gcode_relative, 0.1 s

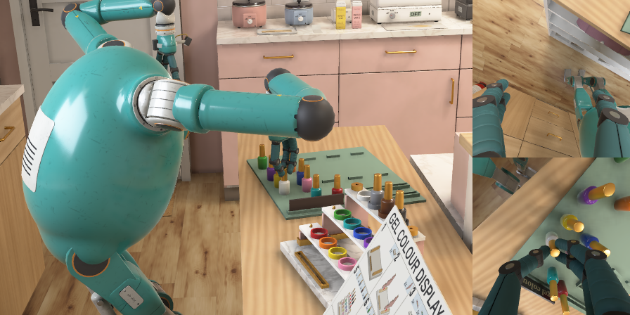R 381 -177 78, 4 3 -100, 85 53 6, 6, tips 0 -10 146, 12 14 147, -12 13 147. L 265 349 218, 0 0 -100, 0 -100 0, 126, tips 0 75 145, 12 -74 147, -12 -74 147. Base. Camera -430 -1718 750, 38 86 -34, 91 -42 -4

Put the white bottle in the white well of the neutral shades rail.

T1 G91 G1 X0.0 Y0.0 Z0.0 A0.0 B0.0 C0.0 S0.0
T1 M100 (index) 0.0 -1.2 0.4
T1 M100 (middle) 0.0 -1.3 0.1
